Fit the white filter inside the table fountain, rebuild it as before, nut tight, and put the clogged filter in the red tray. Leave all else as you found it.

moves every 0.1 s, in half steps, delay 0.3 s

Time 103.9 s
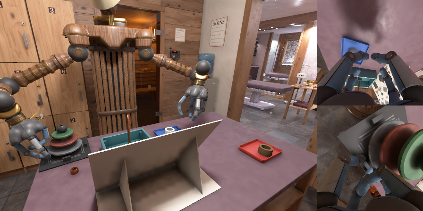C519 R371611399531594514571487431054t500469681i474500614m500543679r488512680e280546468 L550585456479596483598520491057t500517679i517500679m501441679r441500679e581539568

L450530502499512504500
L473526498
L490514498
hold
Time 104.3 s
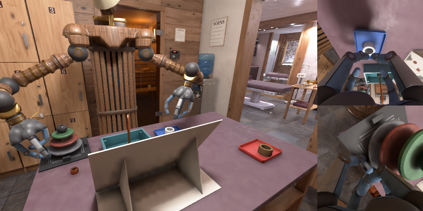C519 R371611399531594514571487431054t500469681i474500614m500543679r488512680e280546467 L531588460472595486592522467057t500517679i517500679m501441679r441500679e580543569

L500498502
hold
hold
hold
L500500502
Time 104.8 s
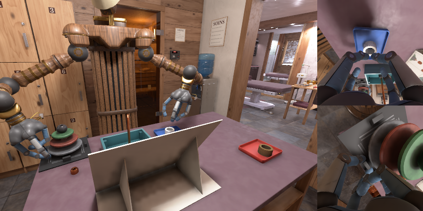C519 R371611399531594514571487431054t500469681i474500614m500543679r488512680e280546468 L529590460471595486591523467057t500517679i517500679m501441679r441500679e578546567

L501500504
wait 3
L500514502
L500530502
L500540502
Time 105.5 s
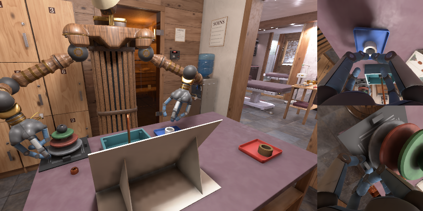C519 R371611399531594514571487431054t500469681i474500614m500543679r488512680e280546468 L529591460471595486591523466057t500517679i517500679m501441679r441500679e578546568

L501548504500502500500
L500548502
L498542502
L498538502
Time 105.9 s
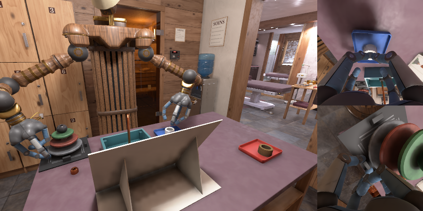C519 R371611399531594514571487431054t500469681i474500614m500543679r488512680e280546468 L529598460471595486591523466057t500517679i517500679m501441679r441500679e577549569

L498534502
L498530500
L496524501
L498512502
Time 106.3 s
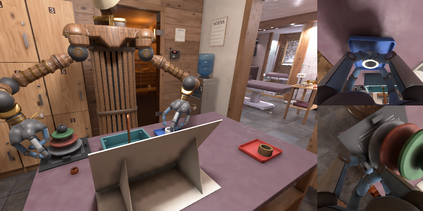C519 R371611399531594514571487431054t500469681i474500614m500543679r488512680e280546468 L528608460471595486591523466057t500517679i517500679m501441679r441500679e574554570

L500502502
hold
hold
Lm499514500r514500500
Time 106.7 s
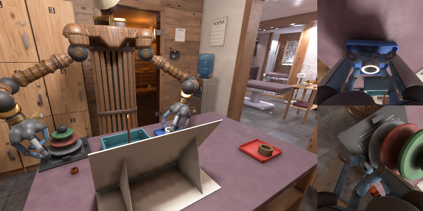C519 R371611399531594514571487431054t500469681i474500614m500543679r488512680e280546468 L528612460471595486591523466057t500517679i517500679m501441679r441500679e573556571

Lm499512502r511500502
Lm500512501r512500501
Lm500513500r513500500
Lm500515499r513499500
Lm498514498r514497499
Lr515495498
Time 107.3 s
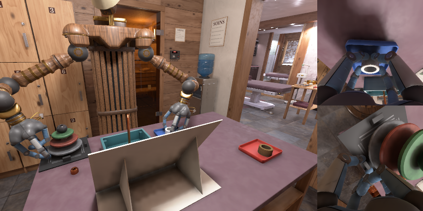C519 R371611399531594514571487431054t500469681i474500614m500543679r488512680e280546468 L528612460471595486591523466047t500517679i517500679m500451681r450501681e573556570

Li498499499
Lt500498499i497498499
Lt500497498i496497498m495512497
hold
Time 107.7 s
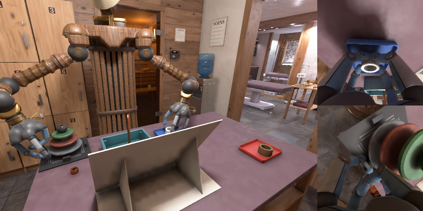C519 R371611399531594514571487431054t500469681i474500614m500543679r488512680e280546468 L528611460471594486591523466044t500518679i518501679m503454682r454502683e573556571

hold
L500488502
L500470502
L498444502
L496422501e523462480
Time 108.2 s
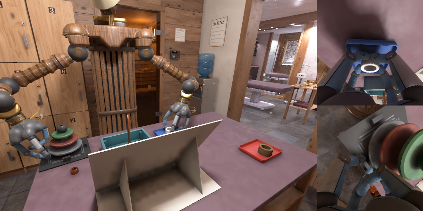C519 R371611399531594514571487431054t500469681i474500614m500543679r488512680e280546468 L528611460470594486591523466044t500517678i518500679m503454682r454502683e573556571

L495402497500498500500e528450473
L493388493
L489382492
L486380490500498502500
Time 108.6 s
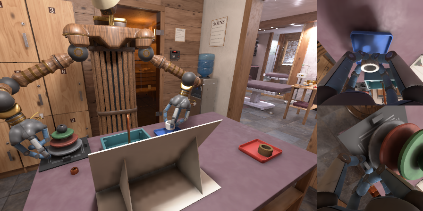C519 R371611399531594514571487431054t500469681i474500614m500543679r488512680e280546468 L528597459471595486591523466044t500517678i518500679m503454682r454502683e576551569

L477380483e524432442
L465388471500496502500e519428428
L446406453500492500500e508436408
L430428438500490500500e498446393
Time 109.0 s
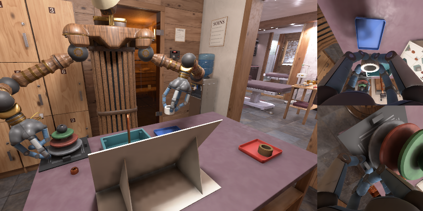C519 R371611399531594514571487431054t500469681i474500614m500543679r488512680e280546468 L525571457472595485592522468044t500517678i518500679m503454682r454502683e582539561

L416456428500488502500e485460385
L409478423500486502500e472474383
L409490419498486502500e462480384
L409496419498486502500e457486391
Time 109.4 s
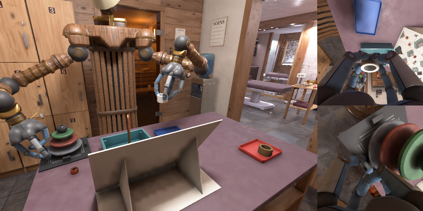C519 R371611399531594514571487431054t500469681i474500614m500543679r488512680e280546468 L512552445473595484594522474044t500517678i518500679m503454682r454502683e584524542

L409500421498486500500e452484394
L411500422496486501500e447486401
L421500429496488501500e446490413
L432504441498490502500e453494432
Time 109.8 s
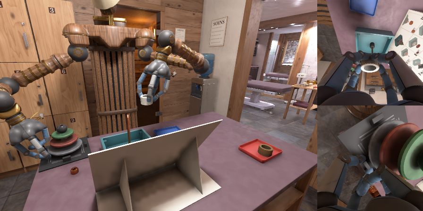C519 R371611399531594514571487431054t500469681i474500614m500543679r488512680e280546468 L492550426475595482596523484044t500517678i518500679m503454682r454502683e577518516

L458514466498494502500
L486522486496496501500
L500516498
hold
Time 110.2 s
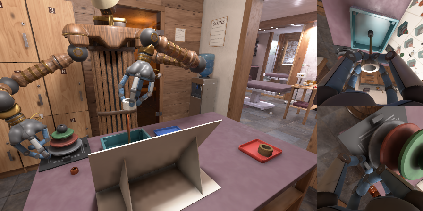C519 R371611399531594514571487431054t500469681i474500614m500543679r488512680e280546468 L475551411476595480597523492044t500517678i518500679m503454682r454502683e565514496

hold
hold
L500512502
L501530504498500500500
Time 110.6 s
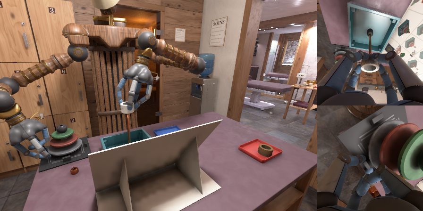C519 R371611399531594514571487431054t500469681i474500614m500543679r488512680e280546468 L474554410476595478597523493044t500517678i518500679m503454682r454502683e564516495

L503552504
L503570504
L502590502e496548513
L502600502e494554517
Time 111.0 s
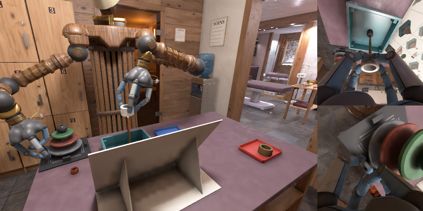C519 R371611399531594514571487431054t500469681i474500614m500543679r488512680e280546468 L474559410476594477597523493044t500517678i518500679m503454682r454502683e564518496

L501600504e493556517
L501596504e490550516
L503584504
L503570504
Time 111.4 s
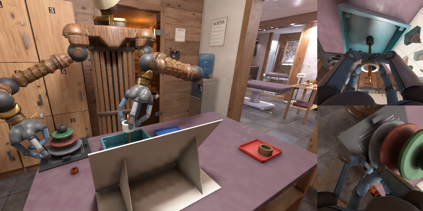C519 R371611399531594514571487431054t500469681i474500614m500543679r488512680e280546468 L474580410476594478597523493044t500517678i518500679m503454682r454502683e563529499

L503558504
L503550504
L500542502
L500534502
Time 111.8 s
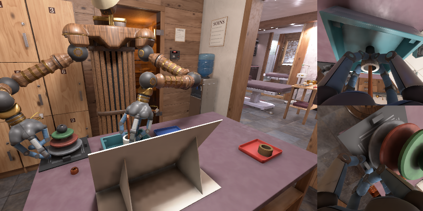C519 R371611399531594514571487431054t500469681i474500614m500543679r488512680e280546468 L474596410476594478597523493044t500517678i518500679m503454682r454502683e561539503

L501528504
L501524504e496506499
hold
hold
